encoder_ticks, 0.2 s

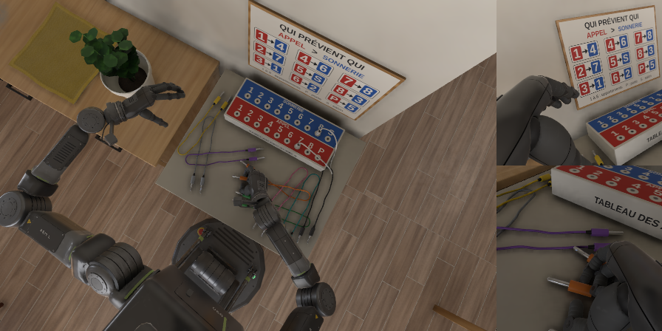R joints 48 12 -71 97 33 -55 62, 412 154 -2, -20 46 -87, 91 41 0, 11, tips 17 29 106, 17 65 108, 6 43 73, -10 40 66, -21 39 60. L joints 129 111 -123 107 136 -33 -32, 424 442 227, 46 -54 -71, -83 2 -55, 96, tips 15 12 123, 21 -106 124, 4 -106 125, -13 -107 122, -28 -104 102. Torso joints 271. Base. Camera 339 72 1050, 12 10 -99, 64 -77 0
2592,2188,1241,3147,2424,1425,2750,11,17,29,106,17,65,108,6,43,73,-10,40,66,-21,39,60,3513,3308,653,3264,3590,1676,1683,96,15,12,123,21,-106,124,4,-106,125,-13,-107,122,-28,-104,102,271,0,0,2048

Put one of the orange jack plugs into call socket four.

2593,2183,1239,3129,2428,1434,2742,11,17,29,106,17,65,108,6,44,73,-10,40,66,-21,39,60,3514,3307,652,3263,3592,1675,1681,96,15,12,123,21,-106,124,4,-106,125,-13,-107,122,-28,-104,102,271,0,0,2048
